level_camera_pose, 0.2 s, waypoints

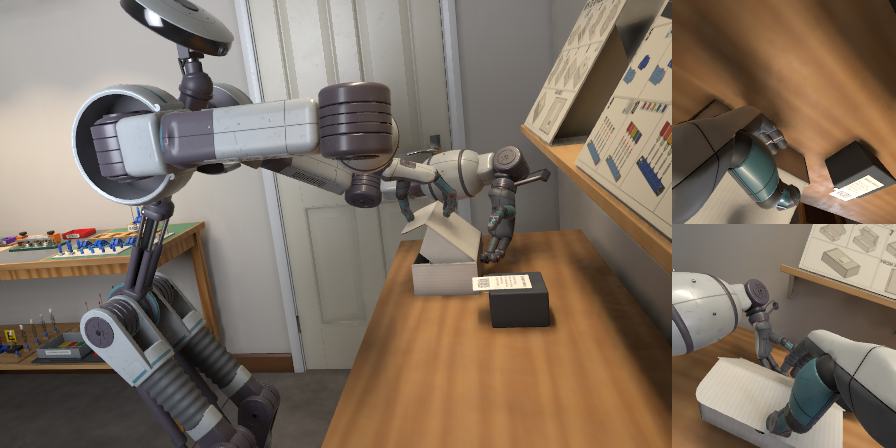R 195 314 1354, 21 95 23, 95 -14 -27, 73, tips 21 9 153, 30 102 155, 6 102 154. L 336 401 1307, -54 18 -82, 5 -97 -24, 69, tips 21 -13 153, 30 -102 155, 6 -102 155. Base. Camera 495, -3 23 97, 99 13 0
R549579588521595523595486473073t500500500i500500500m500500500 L584600577446518418505403476069t500500500i500500500m500500500 B500500500

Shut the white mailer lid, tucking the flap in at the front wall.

R547581589531593520593474474046t501522499i499485499m500492499
